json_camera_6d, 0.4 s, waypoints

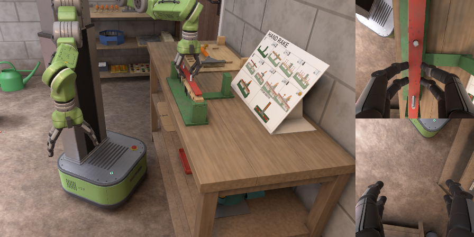R -359 91 974, -4 84 54, 90 -20 38, 126, tips 18 -74 147, 18 74 147, -18 74 147, -18 -74 147. L 40 -189 1194, -4 85 53, 98 -8 20, 19, tips 18 17 145, 18 -18 145, -18 -18 145, -18 17 145. Base. Camera 1399, 4 -84 -54
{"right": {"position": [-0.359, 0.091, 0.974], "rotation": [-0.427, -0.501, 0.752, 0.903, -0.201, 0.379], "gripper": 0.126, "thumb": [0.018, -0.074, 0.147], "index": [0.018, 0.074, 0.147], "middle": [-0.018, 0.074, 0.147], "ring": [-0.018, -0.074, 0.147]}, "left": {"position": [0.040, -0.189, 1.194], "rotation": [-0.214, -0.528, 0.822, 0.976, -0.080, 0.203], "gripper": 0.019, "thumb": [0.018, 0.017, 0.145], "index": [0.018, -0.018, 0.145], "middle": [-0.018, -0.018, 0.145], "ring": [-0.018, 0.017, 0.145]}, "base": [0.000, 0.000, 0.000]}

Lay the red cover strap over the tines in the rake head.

{"right": {"position": [-0.359, 0.090, 0.974], "rotation": [-0.427, -0.502, 0.752, 0.903, -0.201, 0.379], "gripper": 0.126, "thumb": [0.018, -0.074, 0.147], "index": [0.018, 0.074, 0.147], "middle": [-0.018, 0.074, 0.147], "ring": [-0.018, -0.074, 0.147]}, "left": {"position": [0.040, -0.188, 1.194], "rotation": [-0.213, -0.528, 0.822, 0.976, -0.080, 0.202], "gripper": 0.022, "thumb": [0.018, 0.019, 0.145], "index": [0.018, -0.020, 0.145], "middle": [-0.018, -0.020, 0.145], "ring": [-0.018, 0.019, 0.145]}, "base": [0.000, 0.000, 0.000]}
